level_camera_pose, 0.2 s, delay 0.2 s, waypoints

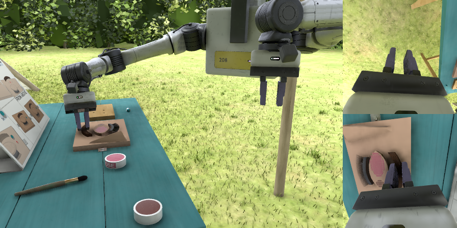R -282 291 846, 18 87 -46, -94 1 -35, 14. L 215 151 598, -4 99 -12, -96 0 30, 22. Base. Camera 330, 0 29 96, 100 1 0
R429573461518587454406501465014 L554538400496599488404500530022 B500500500

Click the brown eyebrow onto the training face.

R429573461517587453406500465027 L554538399
